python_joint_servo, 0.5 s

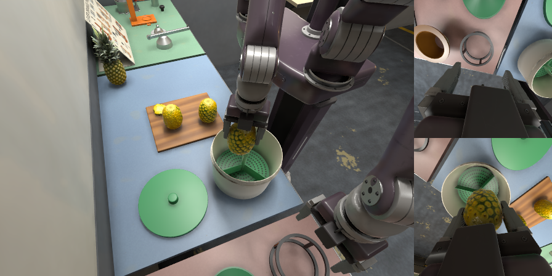R joints -57 41 18 76 0 45 6, 319 210 1037, 0 -1 -100, 78 -62 0, 76. L joints 52 27 26 95 0 32 -52, 302 503 1031, 0 1 -100, 0 -100 -1, 94. Torso joints 832. Base. Camera 552 494 1496, -25 -55 -80, -91 41 0
right.servo_j([-0.994, 0.715, 0.311, 1.329, -0.003, 0.791, 0.097])
right.gripper.move(0.076)
left.servo_j([0.914, 0.464, 0.451, 1.664, -0.001, 0.551, -0.914])
left.gripper.move(0.094)
torso.move(0.832)
base.move(0.000, 0.000, 0.000)

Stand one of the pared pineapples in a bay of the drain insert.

right.servo_j([-1.042, 0.862, 0.230, 1.139, 0.002, 0.907, 0.061])
right.gripper.move(0.066)
left.servo_j([0.913, 0.463, 0.451, 1.666, 0.000, 0.551, -0.914])
